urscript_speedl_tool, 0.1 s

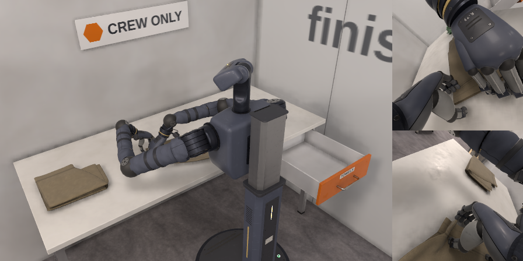R -240 1060 1482, 7 100 4, -88 8 -48, 45, tips 15 16 124, 21 77 125, 4 77 125, -13 78 122, -28 80 109. L -310 1059 1587, 7 100 6, -80 9 -59, 46, tips 15 -16 124, 21 -77 126, 4 -77 125, -13 -78 122, -27 -80 109. Base. Camera 1877, -2 51 86, 100 4 0

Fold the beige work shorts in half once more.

speedl(in_tool([0.000, 0.000, 0.000, 0.00, 0.00, 0.00]), a=5) # right
rq_move(141) # right
set_thumb([-0.004, 0.026, -0.001]) # right
set_index([-0.008, -0.014, -0.002]) # right
set_middle([0.000, -0.014, -0.001]) # right
set_ring([0.000, -0.058, 0.000]) # right
set_little([-0.001, -0.075, -0.001]) # right
speedl(in_tool([0.000, 0.000, 0.000, 0.00, 0.00, 0.00]), a=5) # left
rq_move(137) # left
set_thumb([0.001, -0.017, 0.000]) # left
set_index([0.000, 0.021, -0.001]) # left
set_middle([0.003, 0.010, 0.001]) # left
set_ring([0.000, 0.064, 0.000]) # left
set_little([-0.001, 0.061, 0.000]) # left
set_base([0.000, 0.000, 0.00])
